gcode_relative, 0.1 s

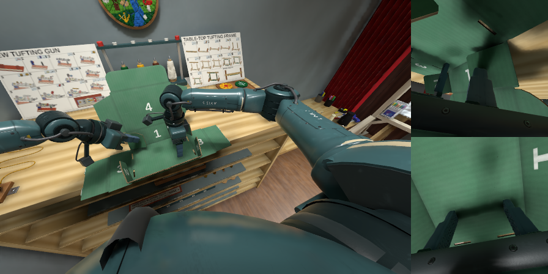R 475 -67 16, 0 9 -100, 100 1 0, 74. L 529 71 61, 33 -56 -76, 86 51 0, 0. Base. Camera 102 -32 428, 65 -28 -71, -39 -92 0

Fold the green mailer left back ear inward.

T1 G91 G1 X0.0 Y0.0 Z0.0 A0.0 B0.0 C0.0 S74.6
